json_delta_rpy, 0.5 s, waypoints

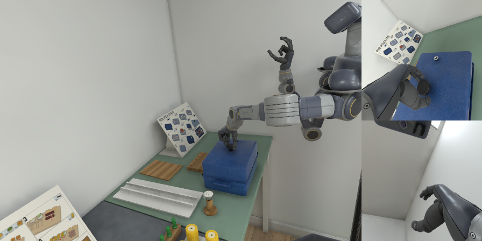R 336 -153 631, 66 13 74, -70 -26 67, 67, tips 15 6 124, 23 88 126, 6 88 125, -10 40 66, -22 39 60. L 510 152 182, 0 1 -100, -74 67 0, 50, tips 15 -14 124, 24 -79 126, 6 -79 126, -10 -40 66, -21 -38 58. Base. Camera 186 1110 694, 50 -80 -33, -86 -49 -13

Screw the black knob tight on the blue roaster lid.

{"right": {"position": {"x": -0.3, "y": 0.2, "z": 0.3}, "thumb": {"thumb_x": 0.0, "thumb_y": -0.1, "thumb_z": 0.0}, "index": {"index_x": 0.1, "index_y": -0.7, "index_z": -0.1}, "ring": {"ring_x": 0.1, "ring_y": 0.5, "ring_z": 0.0}, "little": {"little_x": 0.4, "little_y": 0.0, "little_z": 0.3}}, "left": {"position": {"x": -0.5, "y": 0.0, "z": 0.5}, "rotation": {"roll": -0.1, "pitch": 0.2, "yaw": 38.0}, "thumb": {"thumb_x": -0.1, "thumb_y": -0.1, "thumb_z": 0.0}, "index": {"index_x": 0.0, "index_y": -0.2, "index_z": 0.0}, "middle": {"middle_x": 0.0, "middle_y": -0.1, "middle_z": 0.0}, "ring": {"ring_x": 0.0, "ring_y": -0.1, "ring_z": 0.4}, "little": {"little_x": 0.0, "little_y": -1.0, "little_z": 1.2}}, "base": {"forward": 0.1, "left": -0.1, "turn_left": 0.0}}
